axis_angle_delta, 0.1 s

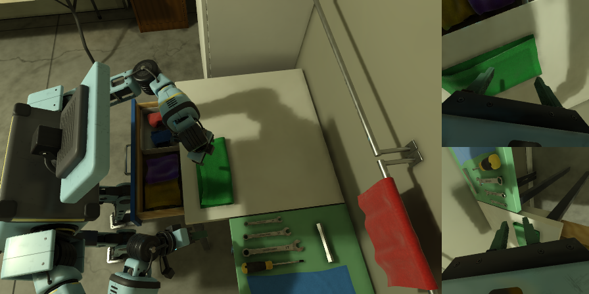R 509 -244 228, 70 16 -70, -70 -1 -71, 30. L 572 61 206, 17 20 -96, 53 80 26, 86. Base. Camera 559 -425 1212, 6 44 -90, 99 -16 -1

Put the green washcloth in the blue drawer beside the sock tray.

right position: -0.3 -1.6 0.4; rotation: -0.42 -0.01 -0.91 1.1
left position: 0.6 -1.1 -0.4; rotation: -0.40 0.17 0.90 7.4
base: 0.0 0.0 0.0
